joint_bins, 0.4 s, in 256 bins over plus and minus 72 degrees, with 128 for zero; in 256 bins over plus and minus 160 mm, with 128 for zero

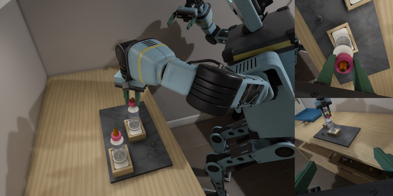R joints 90 46 -20 115 -72 79 -14, 471 -158 329, 19 88 -44, 98 -22 -1, 110. L joints -9 123 42 101 -66 84 126, 490 386 191, 1 0 -100, 100 8 1, 31. Torso joints 370. Camera 211 879 662, 31 -71 -63, -92 -39 -1

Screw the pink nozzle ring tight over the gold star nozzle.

128 128 128 128 128 128 128 255 128 127 130 128 128 130 128 47 128
